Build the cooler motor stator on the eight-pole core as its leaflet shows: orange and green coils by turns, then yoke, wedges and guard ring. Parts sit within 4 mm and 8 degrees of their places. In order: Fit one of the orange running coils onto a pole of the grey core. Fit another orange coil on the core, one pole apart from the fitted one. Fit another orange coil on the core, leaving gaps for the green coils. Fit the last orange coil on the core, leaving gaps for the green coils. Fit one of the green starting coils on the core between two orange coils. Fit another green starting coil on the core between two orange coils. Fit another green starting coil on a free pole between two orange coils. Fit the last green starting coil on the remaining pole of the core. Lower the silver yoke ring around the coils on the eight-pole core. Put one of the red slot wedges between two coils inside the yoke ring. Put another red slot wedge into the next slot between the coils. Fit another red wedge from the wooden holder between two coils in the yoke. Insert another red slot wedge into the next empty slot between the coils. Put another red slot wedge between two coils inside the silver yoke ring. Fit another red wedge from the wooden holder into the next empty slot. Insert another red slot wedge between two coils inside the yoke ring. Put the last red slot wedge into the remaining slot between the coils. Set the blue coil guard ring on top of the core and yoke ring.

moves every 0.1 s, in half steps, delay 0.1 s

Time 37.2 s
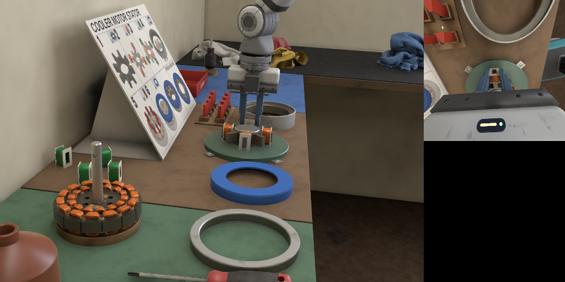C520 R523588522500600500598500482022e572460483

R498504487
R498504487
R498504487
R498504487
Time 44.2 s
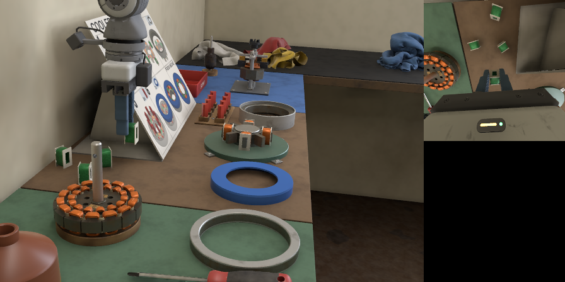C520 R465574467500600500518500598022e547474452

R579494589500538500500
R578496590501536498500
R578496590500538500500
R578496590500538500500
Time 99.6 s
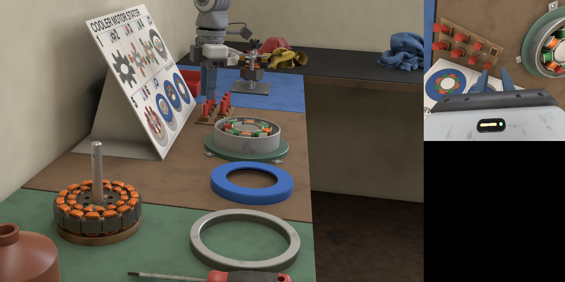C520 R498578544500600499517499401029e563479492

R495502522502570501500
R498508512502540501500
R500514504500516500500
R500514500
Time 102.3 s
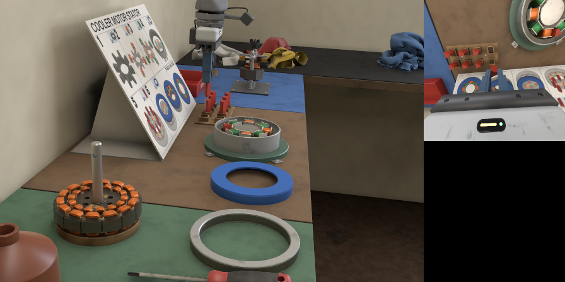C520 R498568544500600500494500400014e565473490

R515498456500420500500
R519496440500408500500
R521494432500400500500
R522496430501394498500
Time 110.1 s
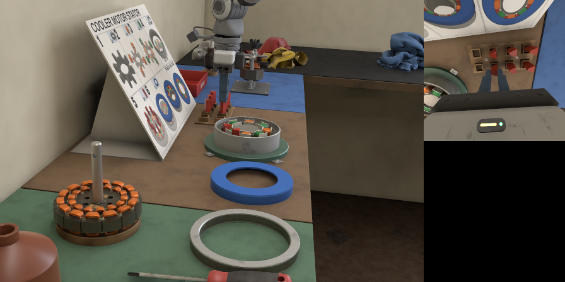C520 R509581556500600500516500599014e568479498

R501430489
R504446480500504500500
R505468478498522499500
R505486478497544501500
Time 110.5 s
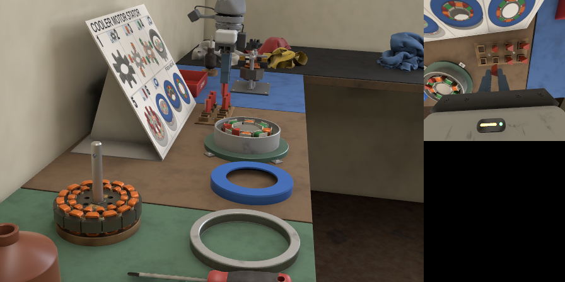C520 R509569553500600501518499598014e571471494

R507496465499564502500
R511496447500576500500
R516496429500588500500
R520498422498598499500
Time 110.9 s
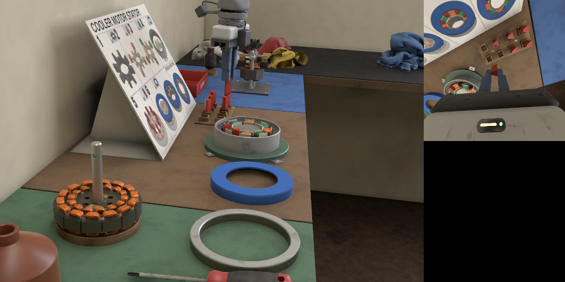C520 R511568545500600500560500580014e572465489

R520496417500606500500
R521496416500608500500
R520496417499608502500
R520496417497606501500
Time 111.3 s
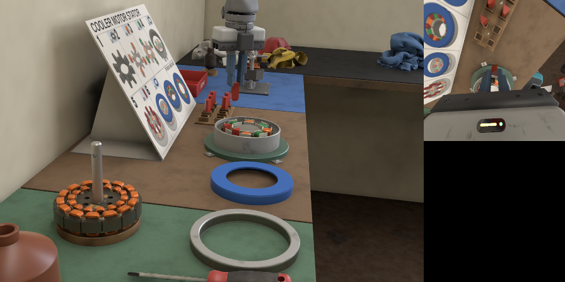C520 R515567529500600501598500521014e576455480

R518496417497606501500
R519496415498608499500
R520496417500608500500
R519496419500606500500
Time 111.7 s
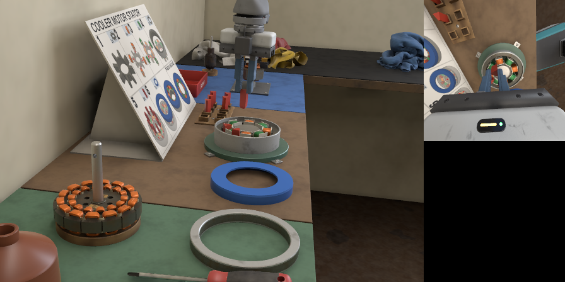C520 R519567512500600500586500449014e579448471

R517498427499596502500
R515498440497584501500
R510500460498566499500
R507504474498548499500
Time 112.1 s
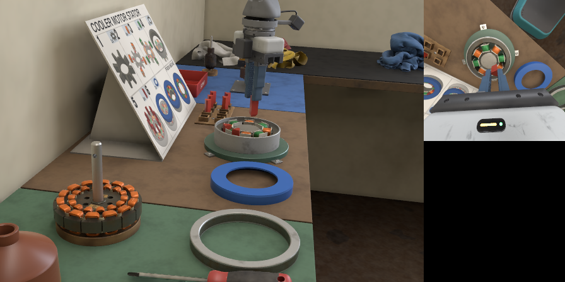C520 R523566499500600500540500408014e582444464

R503520481500528500500
R503532481
R502530488
R501520494
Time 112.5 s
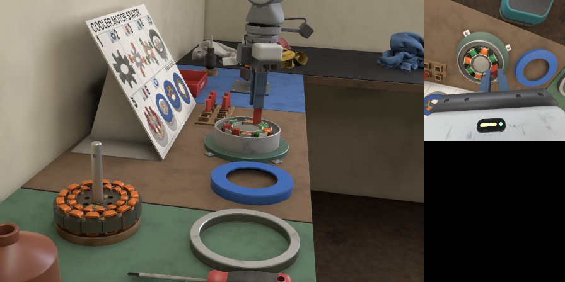C520 R523571495500600500523500403014e580445464

hold
hold
hold
hold
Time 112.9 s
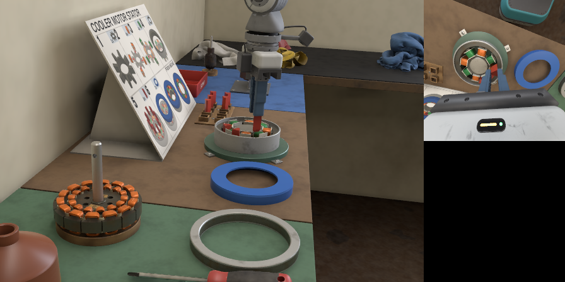C520 R524572494500600500524500403014e579446464

hold
R500506500
R500514500
R500522500
R499528502
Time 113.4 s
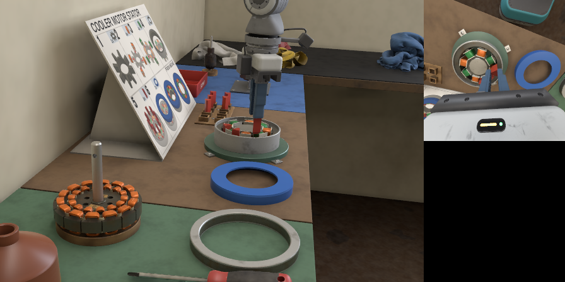C520 R524575494500600500524500403014e578447465

R499534502
R499536502
R499530502
R500522500501500498510
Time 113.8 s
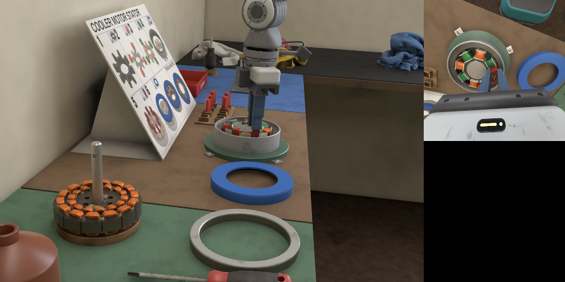C520 R523581494500600500524500403014e574450467

R500510500500500500507
R500504500500500500500
hold
hold
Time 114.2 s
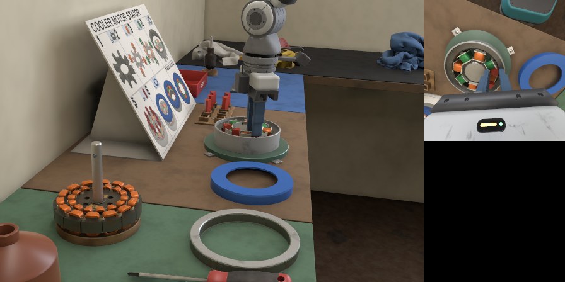C520 R523583495500600500524500403021e573451467

hold
hold
hold
hold
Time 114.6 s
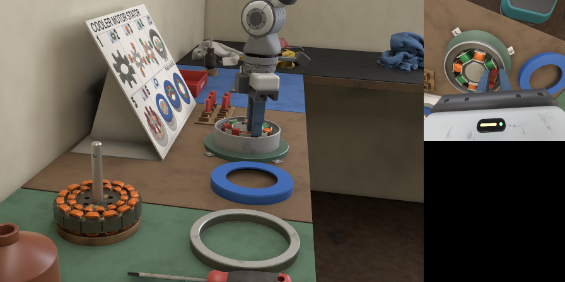C520 R523583495501600500524500403021e573451467

hold
R500490500
R499480502500500500508
R497466510
R494462519500496500500
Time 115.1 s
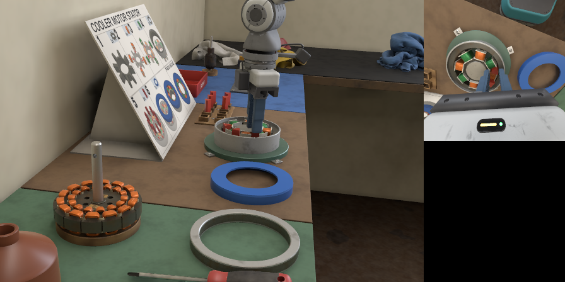C520 R523579495500600500524500403029e575450467

R492470523500478500500
R492488523500458500500
R485500535500438500500
R479502555500424500500
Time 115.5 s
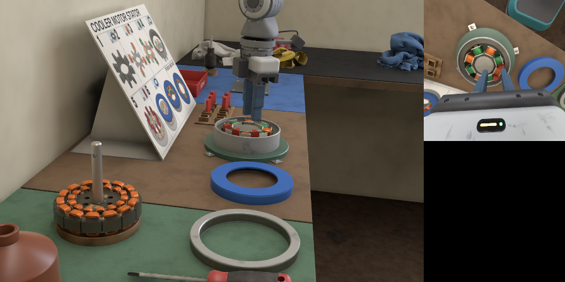C520 R521576500500600500547500412029e576450468

R472502572500410500500
R469504581500400500500
R468504585502394501500
R469504586502394501500
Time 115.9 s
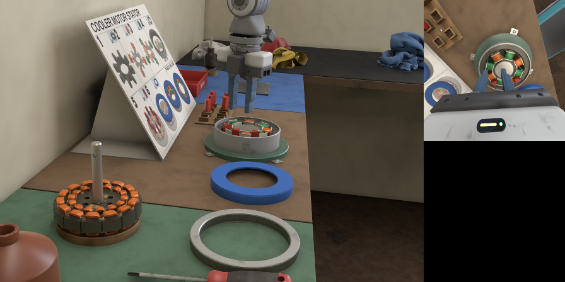C520 R515577516500600500591500460029e572456477

R469502586502394501500
R468504585501392498500
R468504585501392498500
R468504585500392500500
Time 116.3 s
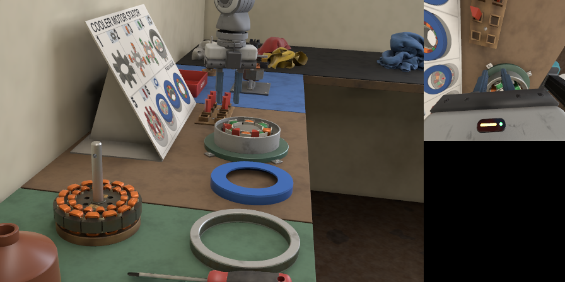C520 R508577533500600500595500532029e568466486

R468504585502394501500
R468504583502394501500
R472504576502402501500
R475502566500414500500
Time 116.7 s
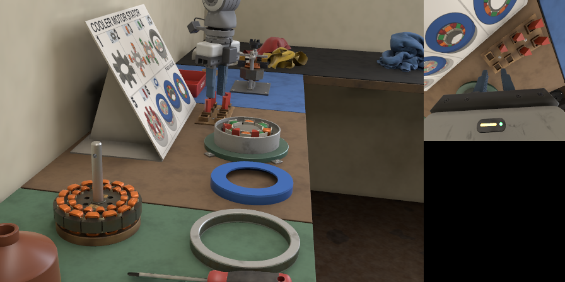C520 R502578549500600500551500586029e565478494

R484502546500434500500
R490506527500452500500
R493518517502474501500
R494528515
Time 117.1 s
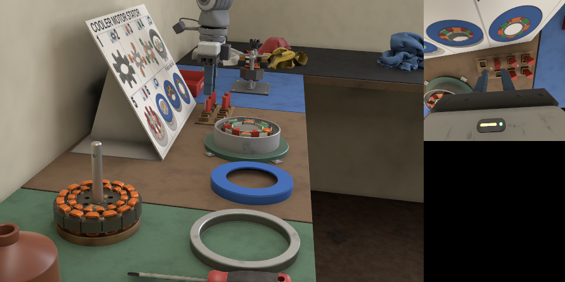C520 R500579556500600500517501599029e563486499

R497532510
R500526504
R500514500
hold
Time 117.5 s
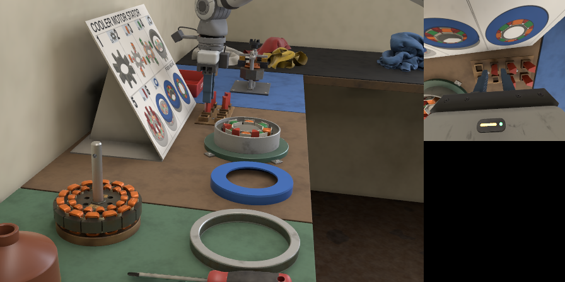C520 R499585558500600500517500599029e562490500

hold
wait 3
R502500501500500500479
hold
hold
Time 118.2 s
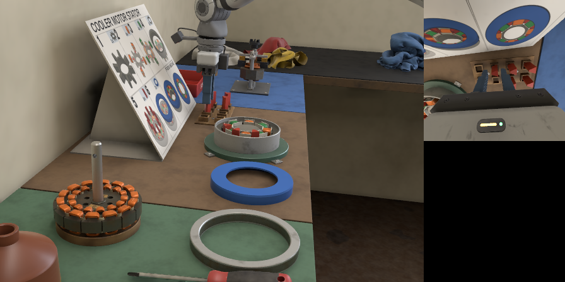C520 R499585558500600500517500599029e562490500

hold
hold
hold
R500492500
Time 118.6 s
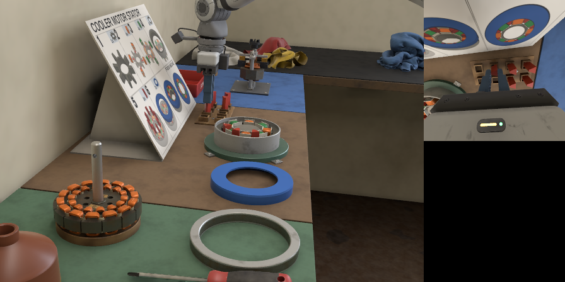C520 R499585558500600500517500599014e562490500

R500480500
R500458500
R500436500
R504428493
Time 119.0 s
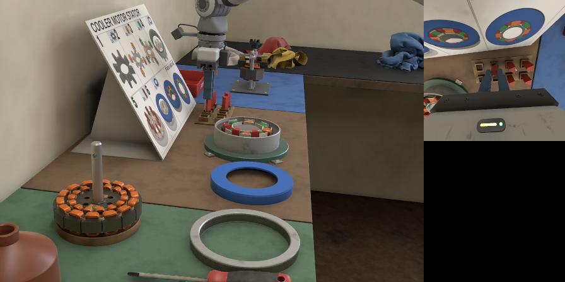C520 R499580558500600500517500599014e563487499

R509436484500502500500
R513456475500512500500
R514478474498528499500
R521492461498550499500
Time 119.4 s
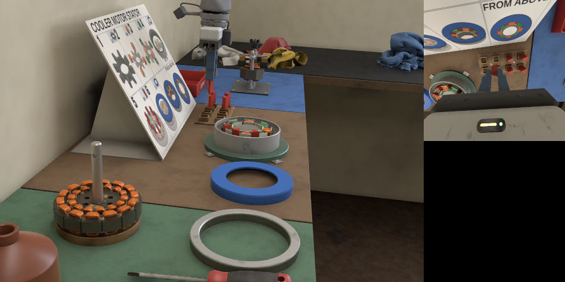C520 R501568555499600500522500598014e566478495

R532498438498570499500
R546494411500586500500
R556494396500596500500
R558496393500602500500
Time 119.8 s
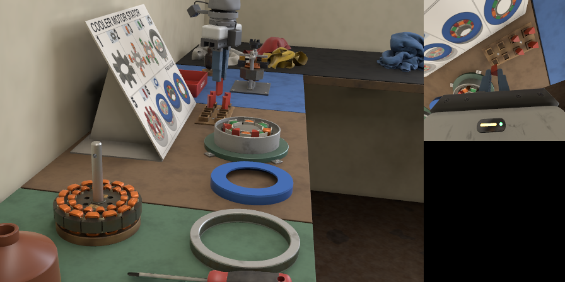C520 R508568541500600500566500575014e572463486

R559496391498606499500
R560496389498606499500
R560496389498606499500
R555496398498598499500
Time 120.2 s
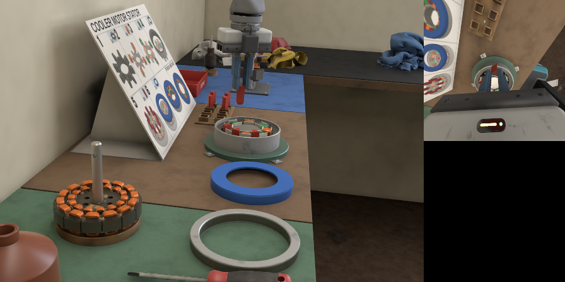C520 R520567519500600501599500512014e580449474

R546496411498586499500
R535498435500570500500
R522500460500554500500
R512510477500534500500
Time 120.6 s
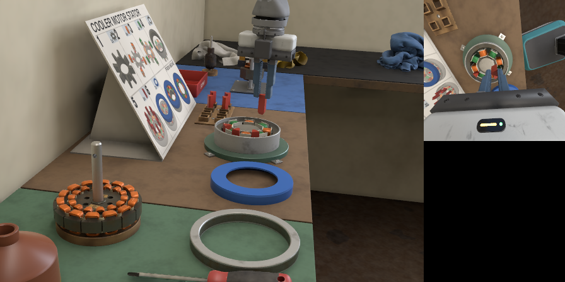C520 R529566503500600501591500458014e585443466

R511528481498516499500
R509534484
R505526491
R501514498
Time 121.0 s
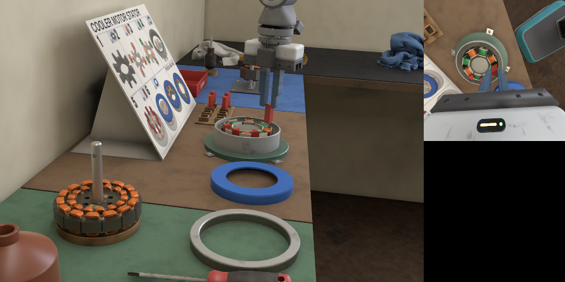C520 R531571499501600500585499448014e583444466

hold
hold
hold
hold
hold
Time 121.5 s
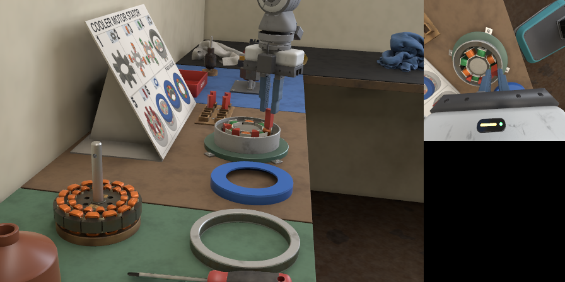C520 R531573499501600500585499448014e583445467

R500506500
R500514500499500502500
R500522500
R500528500
R499532502
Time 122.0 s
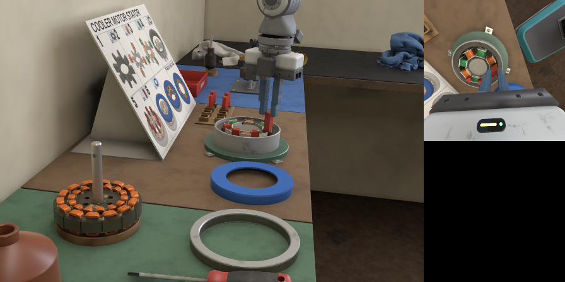C520 R531576499500600500585500448014e581446468

R499534502
R499530502
R500522500502500501510
R500512500502500501507
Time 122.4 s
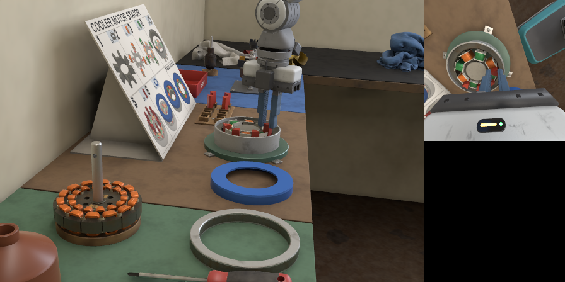C520 R530582500500600500585500448014e577449470

R500504500500500500500
hold
hold
hold
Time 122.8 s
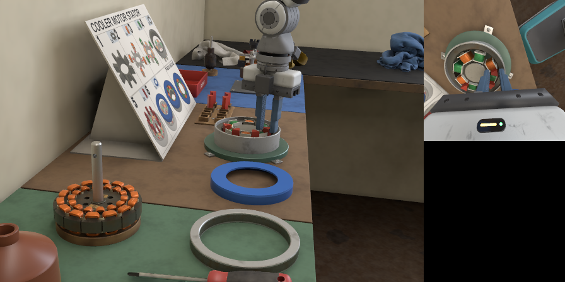C520 R530583500500600500585500448021e577450470

hold
R500490500
R499480502500500500508
R497466510
R496462520500496500500
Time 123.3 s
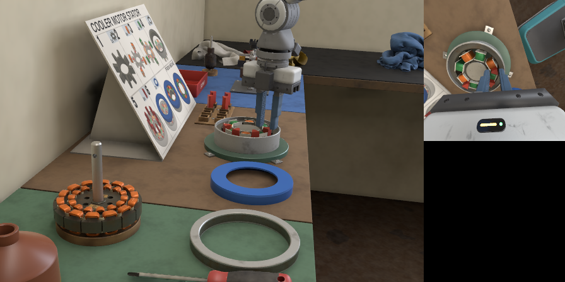C520 R530579500500600500585500448024e579448470

R492470527500480500500
R491488534500462500500
R483500557500442500500
R476504585500426500500
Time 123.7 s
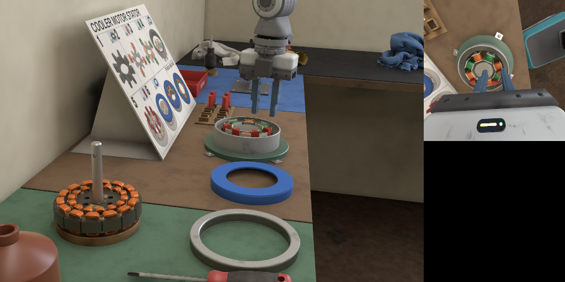C520 R528576508500600500595500469029e579449472

R469504606500412500500
R466506616503402499500
R465506620502398501500
R465504620502398501500
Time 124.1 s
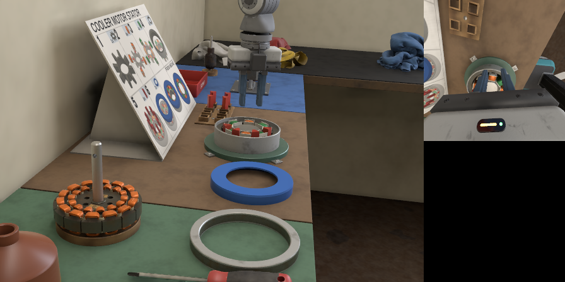C520 R521577530500600500594500533029e575458484

R465504620502400501500
R465504618503400499500
R467506614503404499500
R470506605500410500500
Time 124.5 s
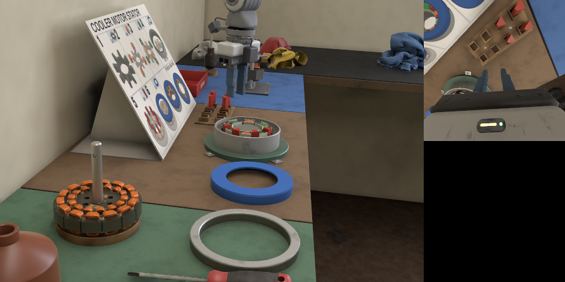C520 R514578554500600500553500585029e571473496

R478504574500428500500
R487504545502450501500
R490514527502474501500
R494526519502490501500
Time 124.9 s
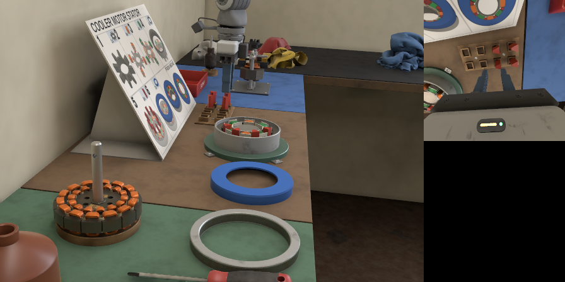C520 R511579565500600500517500598029e569484503

R495534513
R497526505
R500514500
hold
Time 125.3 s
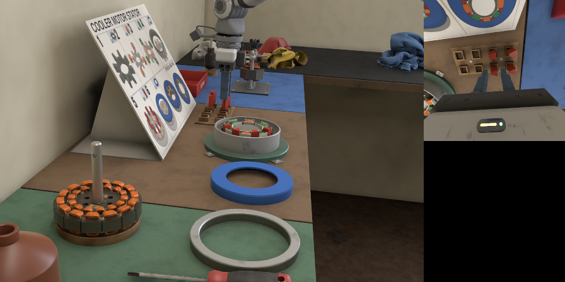C520 R510585567500600500516500599029e568488504

hold
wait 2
R500500500500500500479
hold
hold
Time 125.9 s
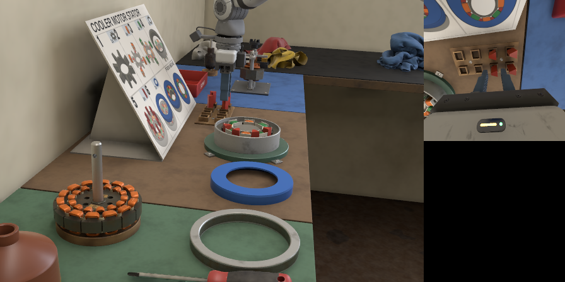C520 R510585567500600500517500599021e568488504

hold
hold
hold
R500496500
R500486500
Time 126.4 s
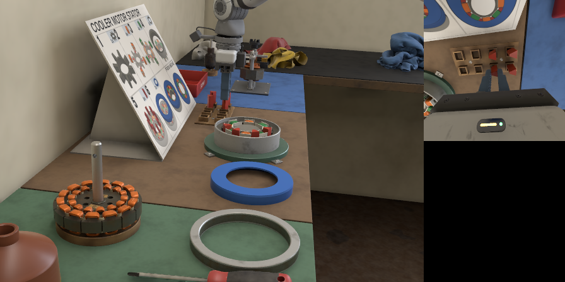C520 R510585567500600500517500599014e568488504

R500470500
R501448498
R502430496
R506432489
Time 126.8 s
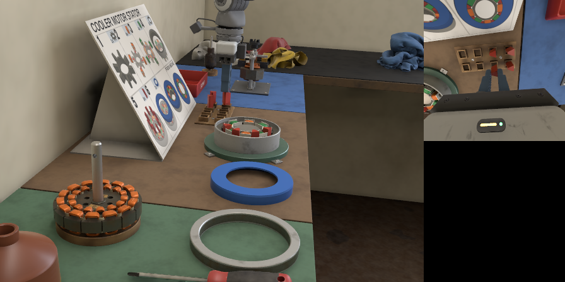C520 R510576566500600500517500599014e569483503

R510444478500504500500
R512468466500518500500
R517484452498532499500
R528496428498548499500
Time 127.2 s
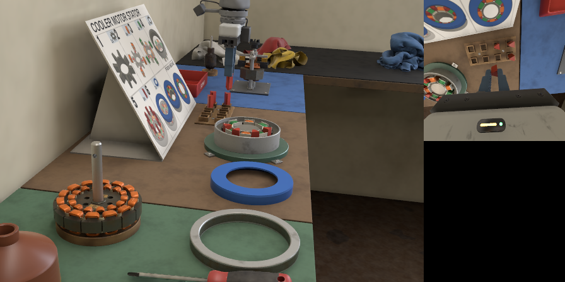C520 R513568560500600500527500596014e572474498

R536496405500558500500
R542494389500564500500
R543494384500566500500
R543496384498568499500
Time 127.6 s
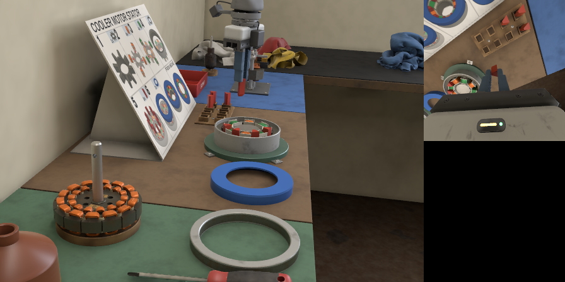C520 R520567540500600501565499576014e578458486

R543494382498568499500
R541494388497564501500
R539496398497560501500
R528498424498550499500
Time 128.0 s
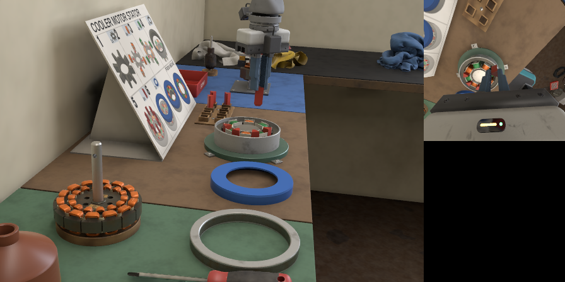C520 R529566517500600500591500541014e584447474

R519504449498538499500
R510518469500522500500
R509534475
R506532485
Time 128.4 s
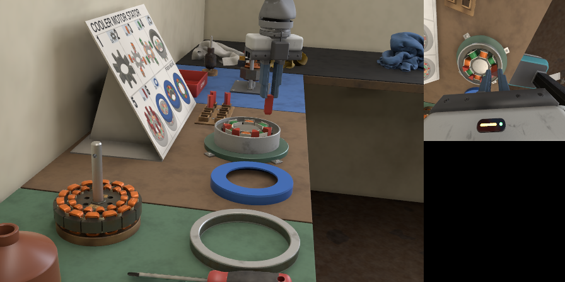C520 R532570509500600500597500524014e584445470

R503520495
hold
R500502500
hold
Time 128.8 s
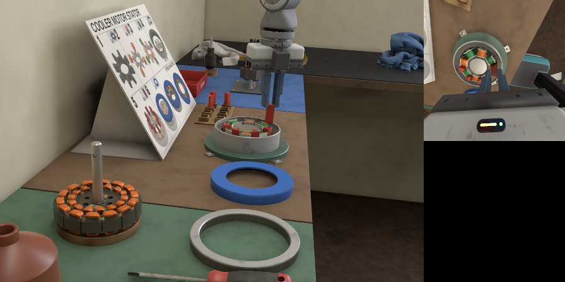C520 R532572508500600500597500524014e583446471

hold
hold
R499504502
R499512502
R499522502
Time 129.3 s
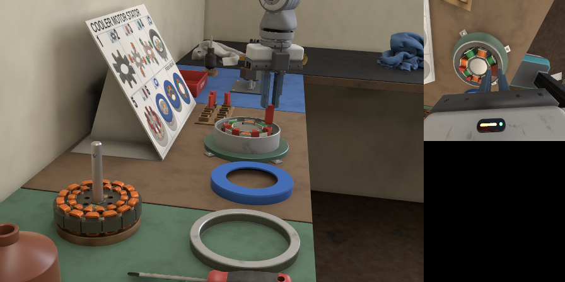C520 R532573509500600500597500524014e583446472

R500528500
R498534499
R498536499
R498532499
